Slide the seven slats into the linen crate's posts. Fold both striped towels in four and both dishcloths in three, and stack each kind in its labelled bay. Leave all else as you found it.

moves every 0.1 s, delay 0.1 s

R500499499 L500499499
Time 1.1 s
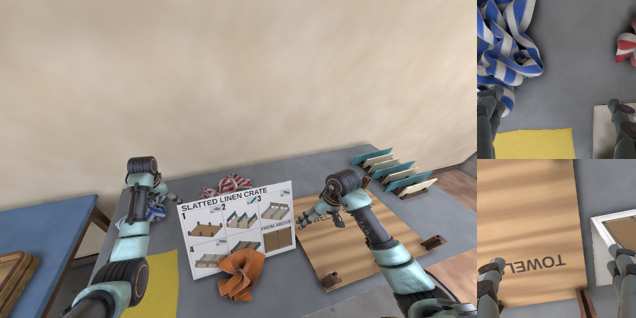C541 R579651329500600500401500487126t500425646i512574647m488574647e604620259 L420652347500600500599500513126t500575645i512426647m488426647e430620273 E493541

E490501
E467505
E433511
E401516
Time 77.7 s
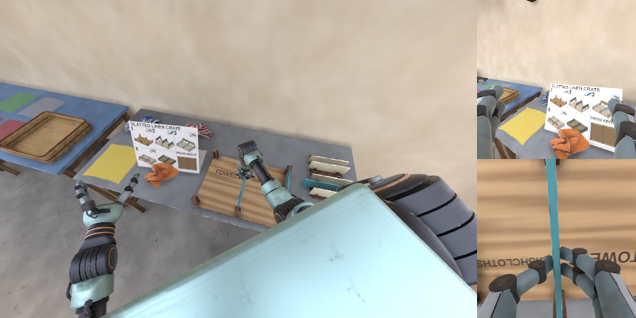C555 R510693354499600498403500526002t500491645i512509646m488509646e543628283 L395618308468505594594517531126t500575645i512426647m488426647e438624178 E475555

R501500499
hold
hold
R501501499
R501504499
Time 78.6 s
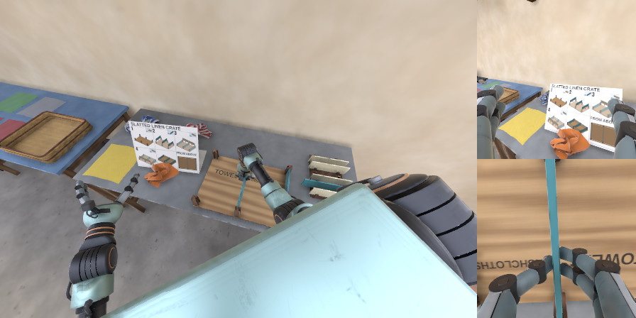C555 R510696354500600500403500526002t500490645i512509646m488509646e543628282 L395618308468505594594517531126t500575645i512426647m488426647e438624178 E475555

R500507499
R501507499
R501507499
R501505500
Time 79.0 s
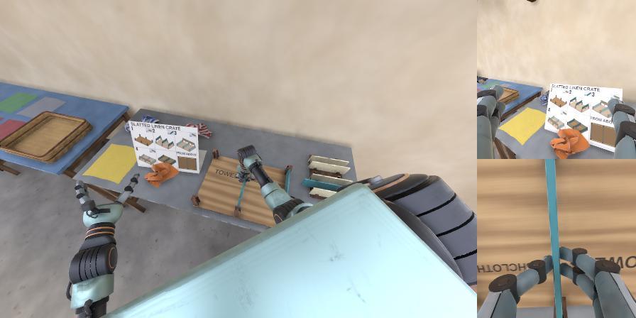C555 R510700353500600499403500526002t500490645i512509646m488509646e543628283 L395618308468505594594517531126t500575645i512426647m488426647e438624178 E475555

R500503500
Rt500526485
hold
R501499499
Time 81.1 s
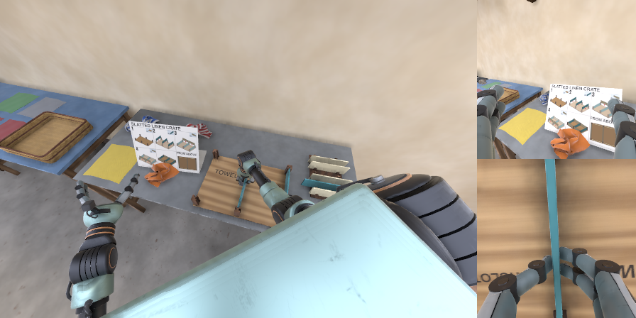C555 R509708354500600500403500526002t500490645i512509646m488509646e542627286 L395618309468504595594517531126t500575645i512426647m488426647e438625179 E475555

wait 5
R501504499
R501502499
R501500499
R501498499
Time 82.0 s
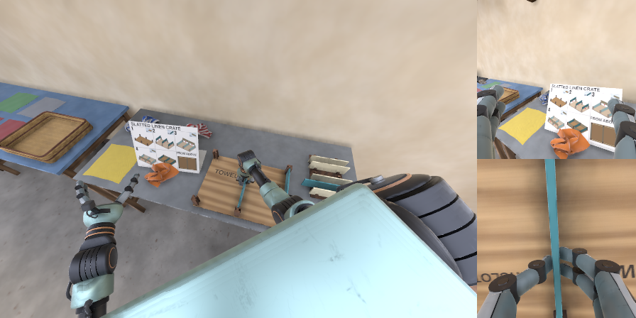C555 R510708354500600500403500526002t500490645i512509646m488509646e542627285 L395618309468505594594517531126t500575645i512426647m488426647e438625178 E475555

R501497499
R501496499
R501496499
R500496499
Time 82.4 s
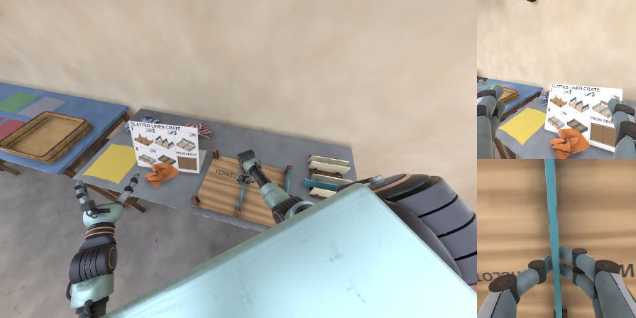C555 R510707353500600500403500526002t500490645i512509646m488509646e542627284 L395618308468505594594517531126t500575645i512426647m488426647e438624178 E475555

hold
hold
hold
R501502499
R501504499
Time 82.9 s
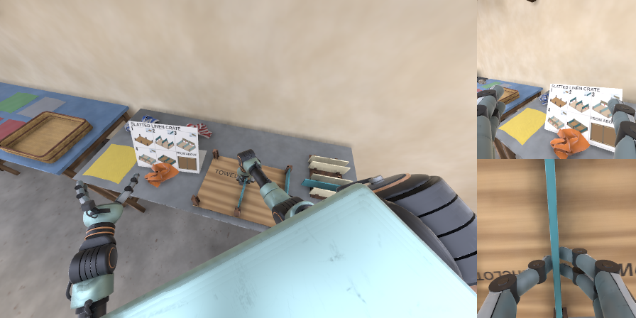C555 R510706353500600500403500526002t500490645i512509646m488509646e542628284 L395618308468505594594517531126t500575645i512426647m488426647e438624178 E475555

R501504500
R500503500
R500503500
R501504499
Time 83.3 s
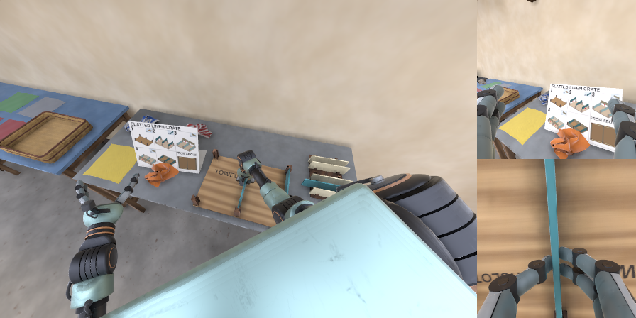C555 R510708354500600499403500526002t500490645i512509646m488509646e542627285 L395618308468505594594517531126t500575645i512426647m488426647e438624178 E475555

R501504499
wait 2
R501503499t500514494i500487495m500488495
R501502499t500499500i500499500m500499500
R501501499t500499500i500501500m500501500
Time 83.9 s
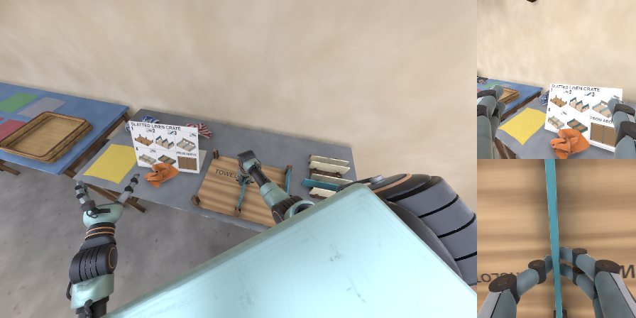C555 R510708354500600500403500526002t500490645i512509646m488509646e542627285 L395618309468505594594517531126t500575645i512426647m488426647e438625178 E475555

R501501499t500498500i500503500m500503500
Rt500497500i500504500m500504500
Rt500493500i500508500m500508500
Rt500493500
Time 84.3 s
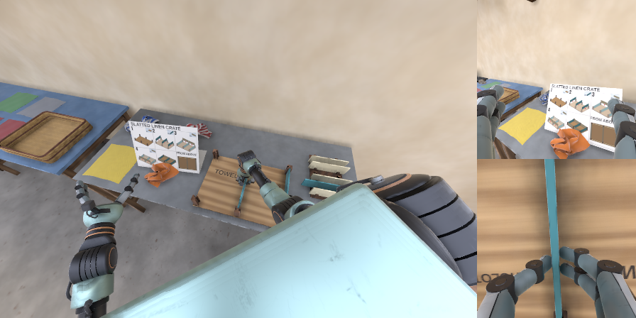C555 R510708353500600499403500526008t500487646i512512647m488512646e542627285 L395618308468505594594517531126t500575645i512426647m488426647e438624178 E475555

hold
R500499500
hold
hold
hold
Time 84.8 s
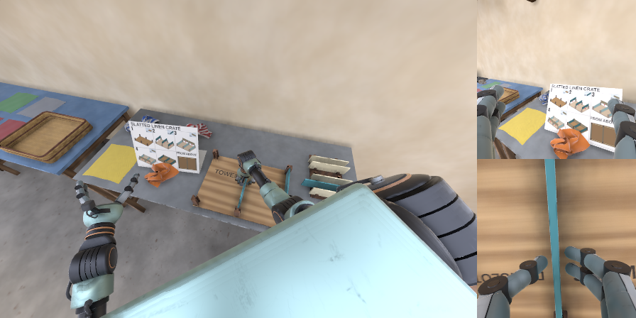C555 R510708353500600500403500526022t500480646i512519647m488519647e542627285 L395618308468505594594517531126t500575645i512426647m488426647e438624178 E475555

R500492499t500501500
R500484499500501501500
R501477499500502501500
R504473499500505500500
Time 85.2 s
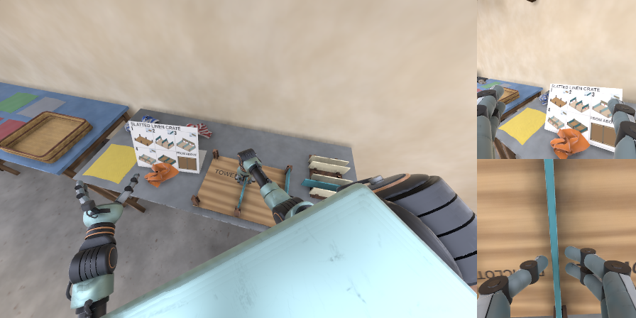C555 R510704353499600500404499527021t500481646i512519647m488519647e542628284 L395618308468505594594517531126t500575645i512426647m488426647e438624178 E475555

R510473499500511500500
R518475499500516500500
R529479498500519500500
R536482498500519500500
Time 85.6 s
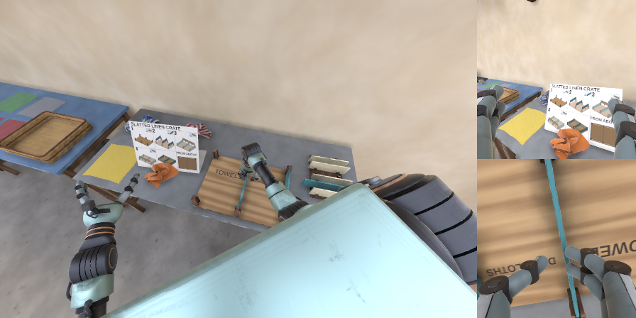C555 R515693353499600500410499543021t500481645i512519647m488519647e547629281 L395618308468505595594517531126t500575645i512426647m488426647e438624178 E475555

R539488497500519500500
R539493498499519500500
R539497499499519500500
R540499500500519500500
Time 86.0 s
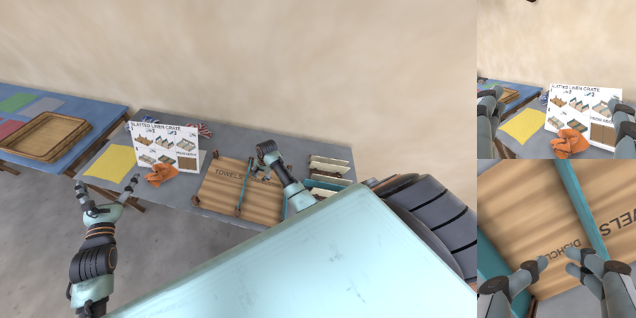C555 R531688353499600500425500567021t500481645i512519647m488519647e562629280 L395618309468505595594517531126t500575645i512426647m488426647e437624178 E475555

R543501499500519500500
R545501499500519500500
R546500500500519500500
R548500501500519500500
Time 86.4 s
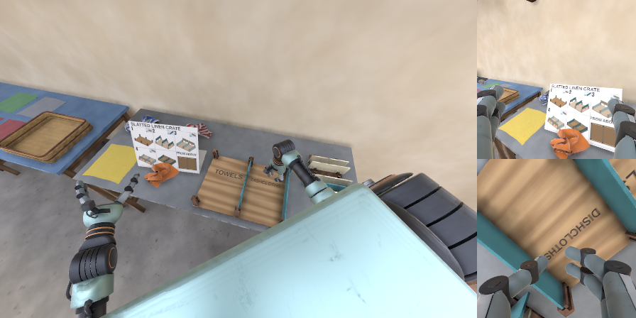C555 R549689353500600500447500585021t500481645i512519647m488519647e579625280 L395618308468505595594517531126t500575645i512426647m488426647e437624178 E475555

R549501501500519500500
R552501500500520500500
R551501499500519500500
R551501499500519500500
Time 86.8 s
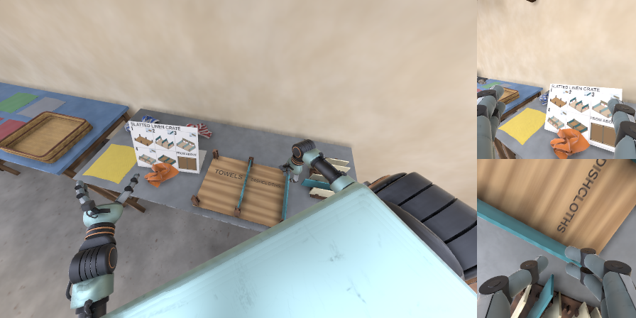C555 R570689353500600500473500596021t500481645i512519647m488519647e597615281 L395618308468505595594517531126t500575645i512426647m488426647e437624178 E475555

R551501498500519500500
R550502498500518500500
R550503497500514500500
R551505497500510500500
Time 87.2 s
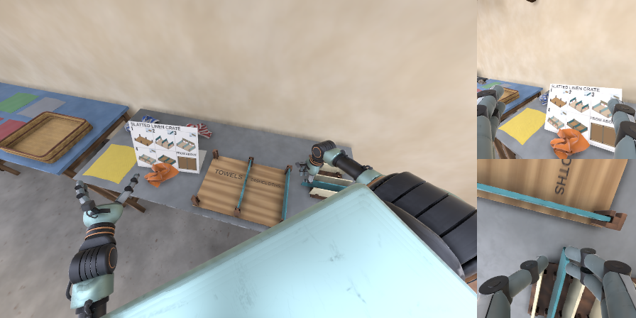C555 R592690353500600500500500600021t500481645i512519647m488519647e610603282 L395618308468505595594517531126t500575645i512426647m488426647e437624178 E475555

R550508496500508500500
R550510495500508500500
R551513495500507499500
R550514495500507499500
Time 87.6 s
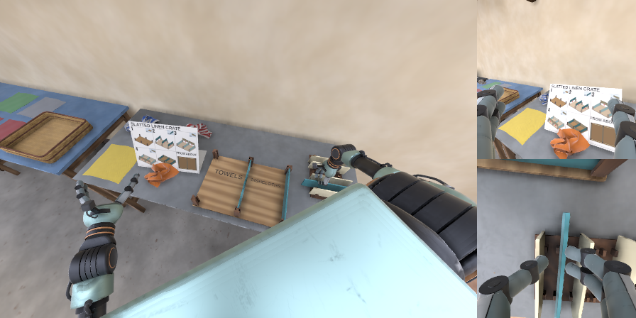C555 R613694351499600500512500599021t500481645i512519647m488519647e616595283 L395618308468505595594517531126t500575645i512426647m488426647e437624178 E475555

R544514495500507500500
R538512496500506500500
R528509497501504499500
R518506497501502499500
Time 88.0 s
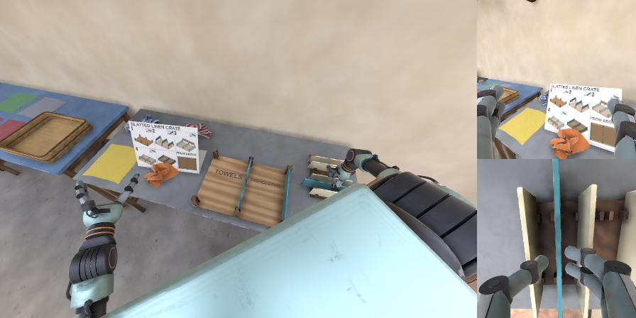C555 R631700349499600500521501598021t500481645i512519647m488519647e613597285 L395618308468505595594517531126t500575645i512426647m488426647e437624178 E475555

R509503498
R503501499
hold
hold
R499504500
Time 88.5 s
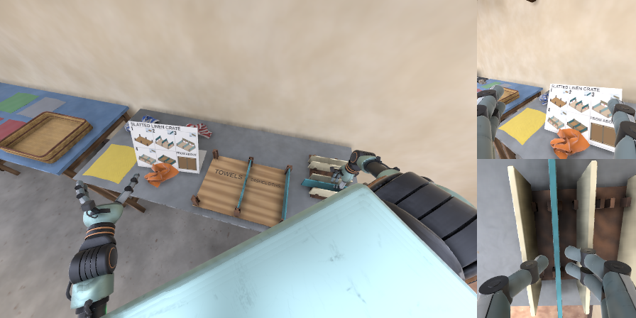C555 R635701349500600500522500597021t500481645i512519647m488519647e612598287 L395618308468505594594517531126t500575645i512426647m488426647e437625178 E475555

R499509501500501500500
R499512500
R499512500
R500513500500500499500
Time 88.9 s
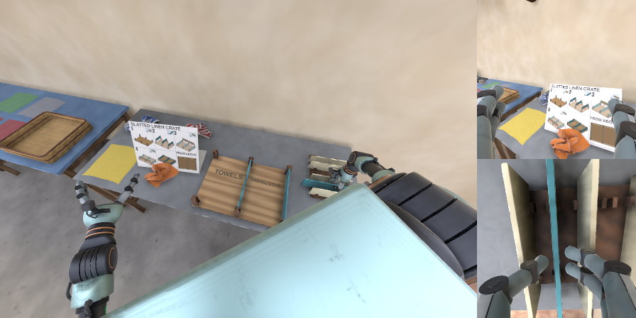C555 R635704349499600500523500597021t500481645i512519647m488519647e609601289 L395618308468505594594517531126t500575645i512426647m488426647e437624178 E475555

R500511500
R499507499
hold
hold
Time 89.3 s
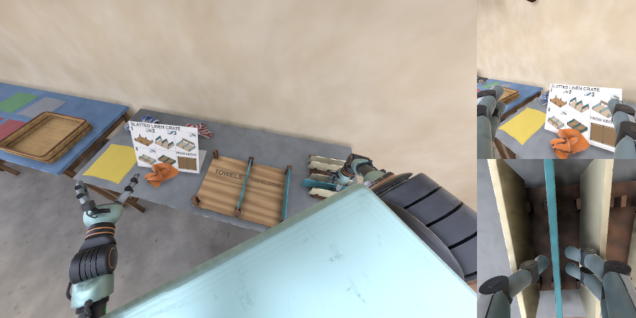C555 R634709349500600500523500597021t500481645i512519647m488519647e604604292 L395618308468505594594517531126t500575645i512426647m488426647e437624178 E475555

hold
Rt500505500i500495500m500495500
hold
Rt500505500i500495500m500495500
Rt500505500i500495500m500495500
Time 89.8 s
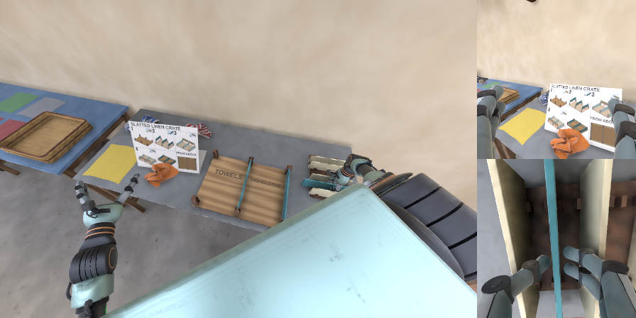C555 R634709349500600500523500597015t500484646i512516647m488516647e604604292 L395618308468505594594517531126t500575645i512426647m488426647e437624178 E475555

Rt500505500i500495500m500495500
Rt500505500i500495500m500495500
Rt500501500i500494500m500495500
Rt500506497i500496498m500496498
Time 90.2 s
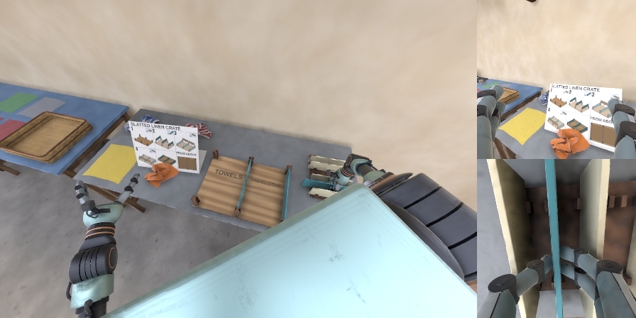C555 R634709349500600500523500597006t500489646i512511647m488511647e604604292 L395618308468505594594517531126t500575645i512426647m488426647e437625178 E475555

Rt500512494i500492496m500492496
Rt500518491i500489494m500489494
Rt500516492
Ri500488495m500488495
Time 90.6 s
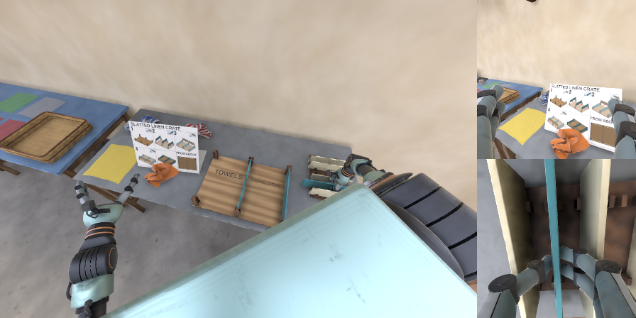C555 R634709349500600500523500597003t500490645i512510647m488510646e604604292 L395618308468505594594517531126t500575645i512426647m488426647e437624178 E475555

hold
hold
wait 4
R500493500
R500486500
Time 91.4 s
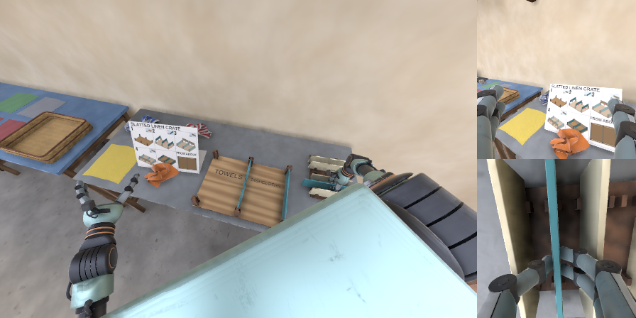C555 R634709349500600500523500597003t500490645i512510647m488510646e604604292 L395618308468505594594517531126t500575645i512426647m488426647e437624178 E475555

R500478499
R499472499
R500468500
R499468500
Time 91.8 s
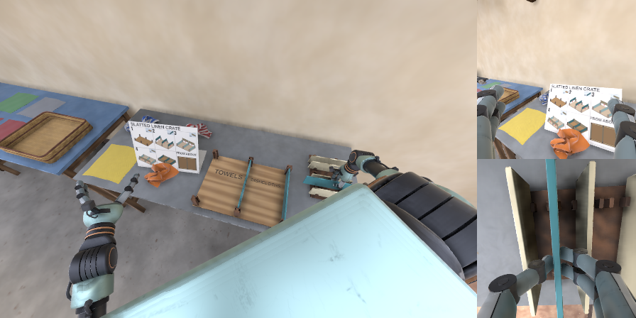C555 R634699349501600500523500597003t500490645i512510647m488510646e612599287 L395618308468505594594517531126t500575645i512426647m488426647e437625178 E475555

R499469499499499501500
R499470499
R500475500
R499483500
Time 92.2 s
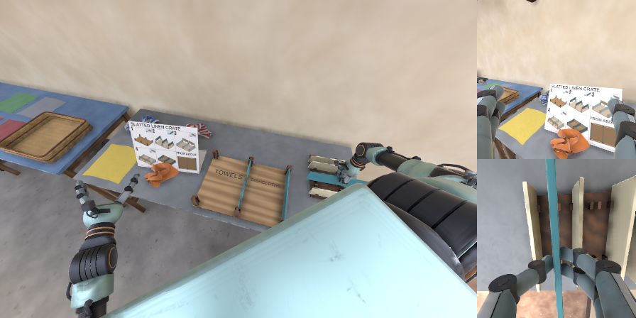C555 R634687349500600500522500598003t500490645i512510647m488510646e621585285 L395618308468505594594517531126t500575645i512426647m488426647e437625178 E475555

R499491500
hold
R500499499
hold
B500501500
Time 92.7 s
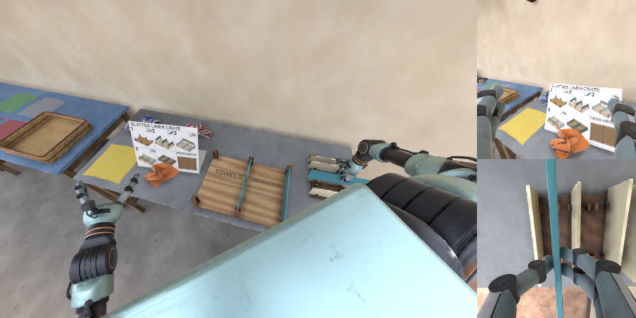C555 R634684349500600499522501597003t500490645i512510647m488510646e623579286 L395618308468505594594517531126t500575645i512426647m488426647e437624178 E475555

B504506501
B512516502
B522527503
B529537505
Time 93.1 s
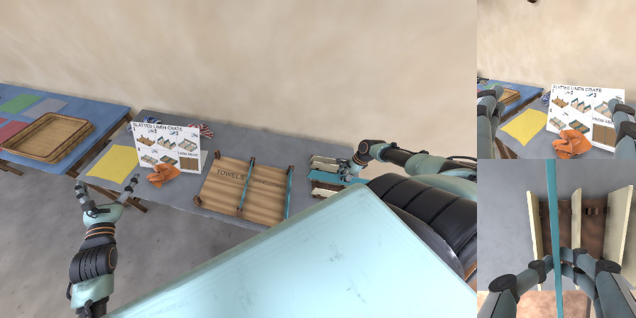C555 R633684350499600500522501597003t500490645i512510647m488510646e622579286 L394617309467504594593517531126t500575645i512426647m488426647e436625178 E475555

B534544506
B537549506
B538550506
B537548506
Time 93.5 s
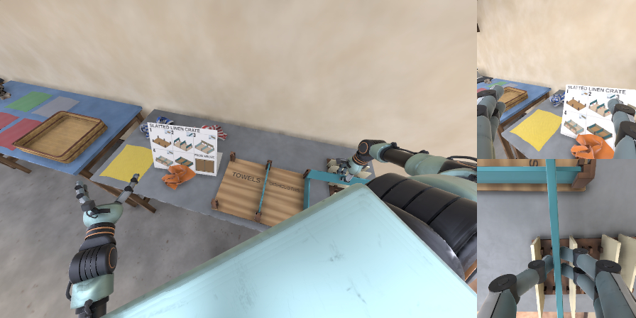C555 R634684349500600499522501597003t500490645i512510647m488510646e627579285 L395618308468505594594517531126t500575645i512426647m488426647e441624177 E475555

B534543506
B528537505
B520526503
B512516502
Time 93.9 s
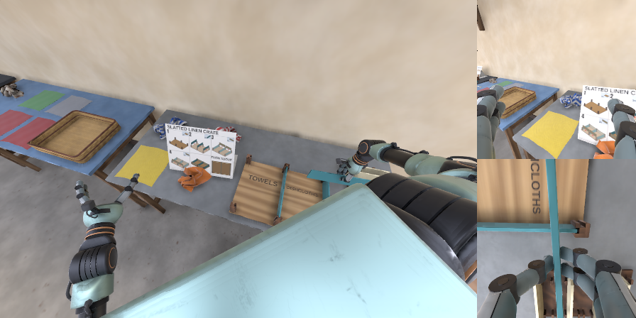C555 R635683349500600499522501597003t500490645i512510647m488510646e627579285 L396618308468505595594516531126t500575645i512426647m488426647e441624177 E475555

hold
hold
hold
hold
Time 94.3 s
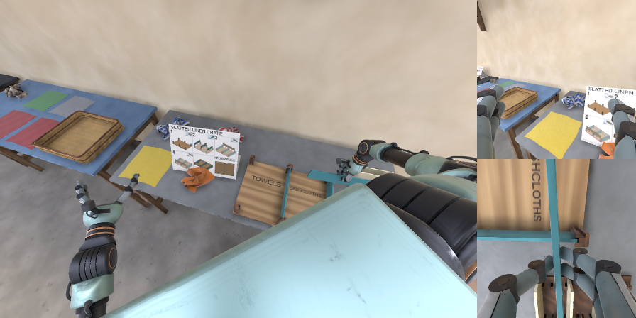C555 R634684349500600499522501597003t500490645i512510647m488510646e623579286 L395618308468504595594517531126t500575645i512426647m488426647e437624178 E475555

hold
hold
hold
hold
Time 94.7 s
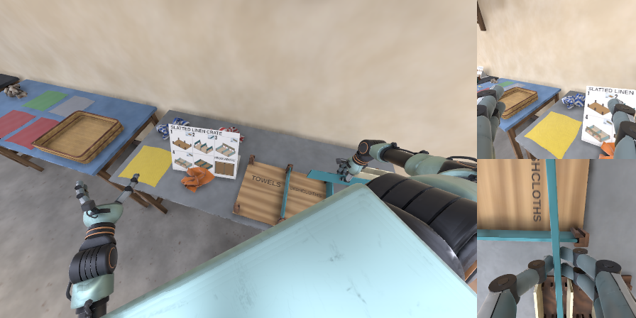C555 R634684349500600499522501597003t500490645i512510647m488510646e624579286 L395618308468505594594517531126t500575645i512426647m488426647e438624178 E475555

hold
hold
R495499499500498500500
R491499498500495500500
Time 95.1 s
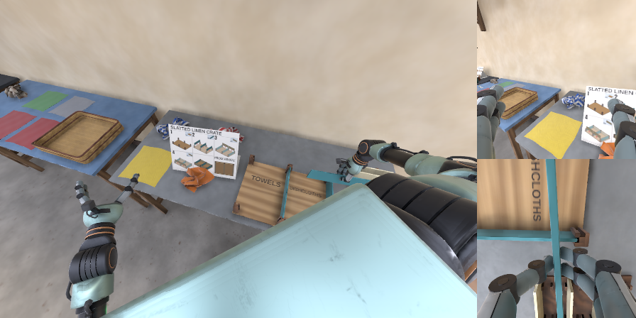C555 R634684349500600499522501597003t500490645i512510647m488510646e623579286 L395618308468505594594517531126t500575645i512426647m488426647e437624178 E475555

R485498497500490500500
R480498497500487500500
R473499497500484500500
R468499497500482500500
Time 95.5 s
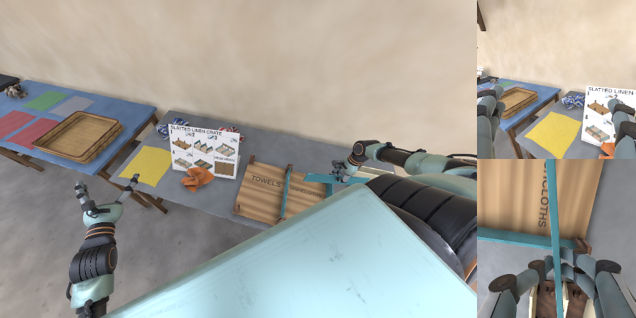C555 R627684348500600499507501600003t500490645i512510647m488510646e624577286 L395618308468505594594517531126t500575645i512426647m488426647e437625178 E475555

R465498497500481500500
R464498498500480500500
R463499498500480501500
R462499499501481501500
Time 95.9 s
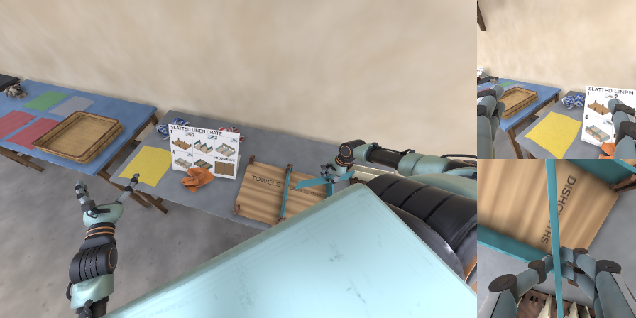C555 R612683348500600499478501598003t500490645i512510647m488510646e624577285 L395618308468505594594517531126t500575645i512426647m488426647e437624178 E475555

R460499499501481500500
R460500499500480500500
R457500499500480500500
R455499500500480500500
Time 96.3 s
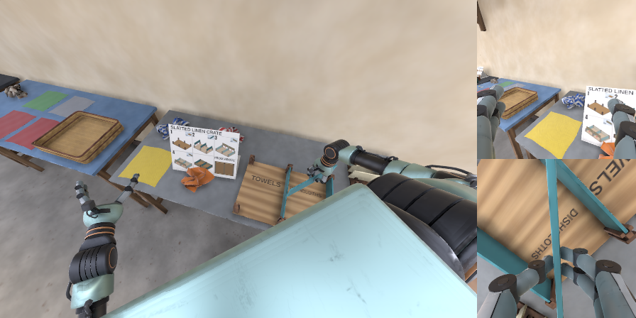C555 R596683347500600500451500587003t500490645i512510647m488510646e622585283 L395618308468505594594517531126t500575645i512426647m488426647e437624178 E475555

R453499500500480500500
R450500501500480500500
R450500501500481500500
R450500502500481500500
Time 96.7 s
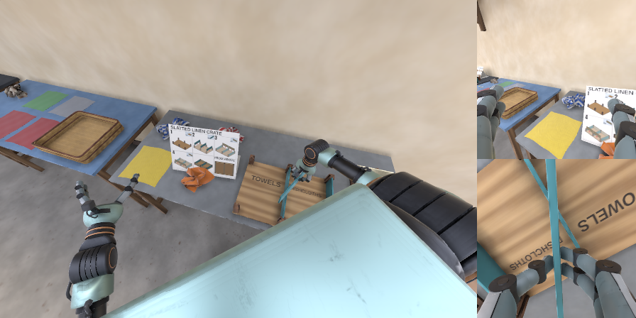C555 R578683348500600500430500572003t500490645i512510647m488510646e612602279 L395618308468505594593517531126t500575645i512426647m488426647e437625178 E475555

R448500503500481500500t500515493i500487494
R448500504500481500500
R447500505500482500500
R448501506500484500500
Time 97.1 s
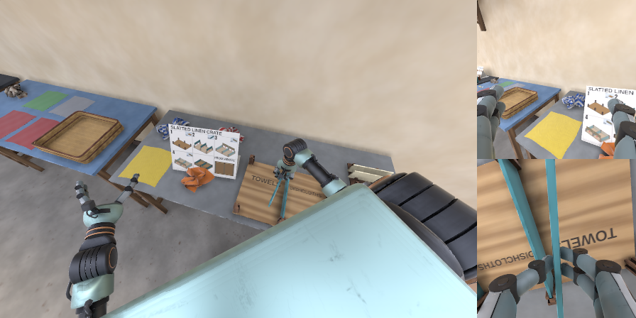C555 R554684349500600500411500546003t500490645i512510646m488510646e592619278 L395618308468505594593517531126t500575645i512426647m488426647e437625178 E475555

R448502508500489500500
R448502509500495500500
R449503510500497500500
R448504510500497500500
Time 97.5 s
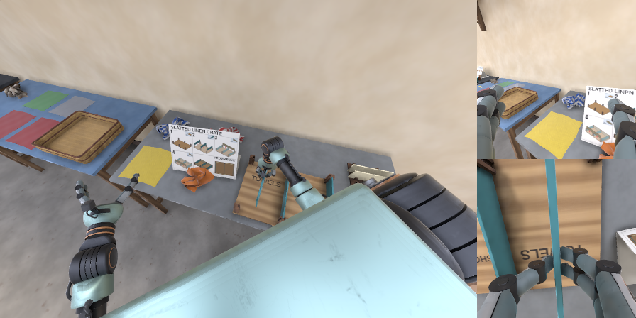C555 R532685353500600500406500534003t500490645i512510646m488510646e568628280 L395618308467505594593517531126t500575645i512426647m488426647e438625178 E475555

R453505510
R460504509501498500500
R472503506
R482502504
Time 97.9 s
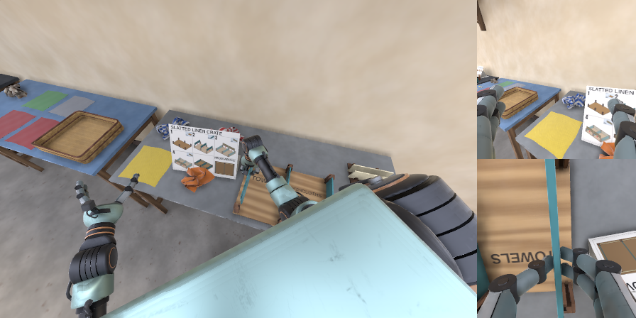C555 R513687357500600500405500530003t500490645i512510646m488510646e548628285 L395618308468505594594517531126t500575645i512426647m488426647e438625178 E475555

R492500501
R497499500
hold
hold
R501499499500499500500
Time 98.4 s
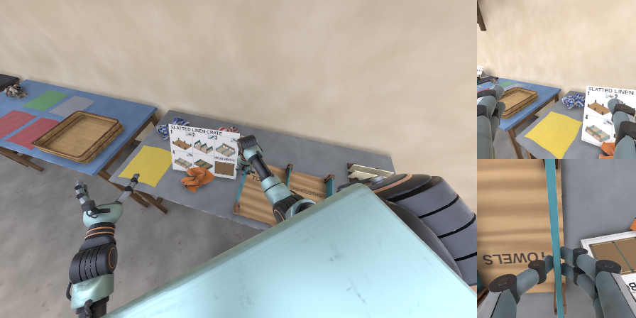C555 R510687358500600500405500530003t500490645i512510646m488510646e543627286 L395618308468505594594517531126t500575645i512426647m488426647e437624178 E475555

hold
R501500499501500502500
R501501499501500503500
R502501499502500503500
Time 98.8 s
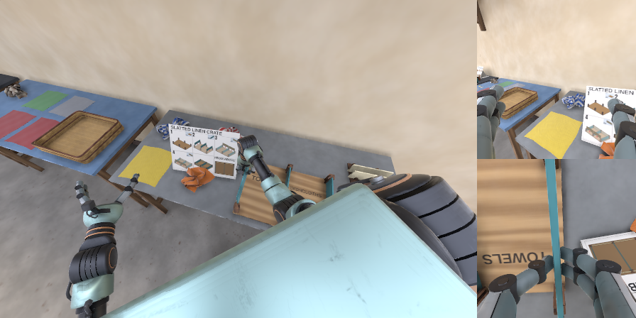C555 R510687358499600501405499530003t500490645i512510646m488510646e543627285 L395618308468505594594517531126t500575645i512426647m488426647e438624178 E475555

R502501499502500503500
hold
hold
hold
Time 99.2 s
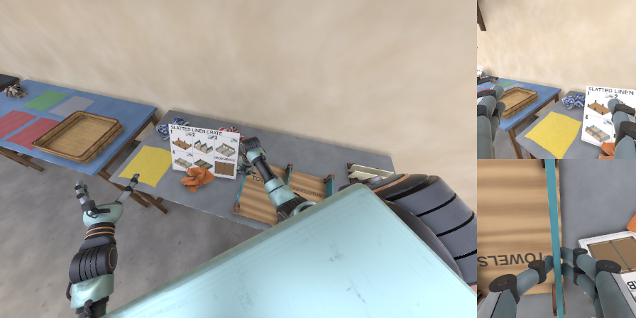C555 R510688358496600503405495530003t500490645i512510646m488510646e546628284 L395618308468505594594517531126t500575645i512426647m488426647e437624178 E475555

R501499500
hold
R502499500
hold
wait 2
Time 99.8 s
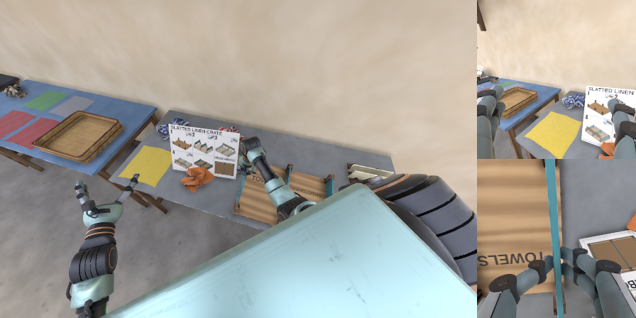C555 R511688358496600503405495530003t500490645i512510646m488510646e546628284 L395618308468505594594517531126t500575645i512426647m488426647e437624178 E475555

R500500499
R499500499500501500500
R499501499
hold
hold
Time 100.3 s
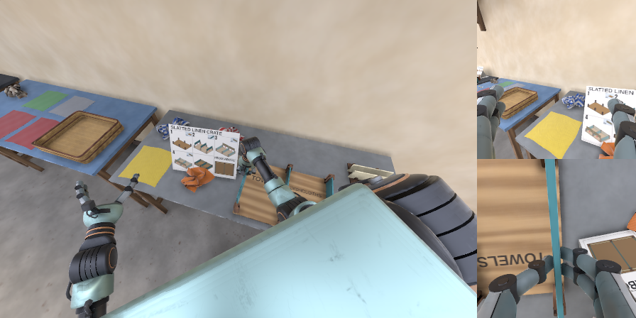C555 R510689358496600502405495531003t500490645i512510646m488510646e546628284 L395618308468505594594517531126t500575645i512426647m488426647e438624178 E475555

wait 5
R500499499
hold
hold
R500500499
R500502499
R501503499
R501502499
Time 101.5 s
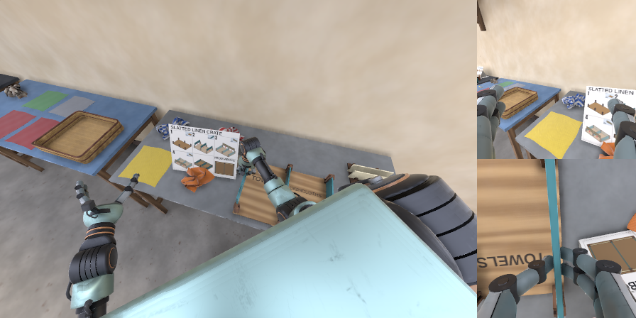C555 R510689358496600503405495531003t500490645i512510646m488510646e545628284 L395618308468505594594517531126t500575645i512426647m488426647e438624178 E475555

R501502500
R500503500
R500503500
R500503499
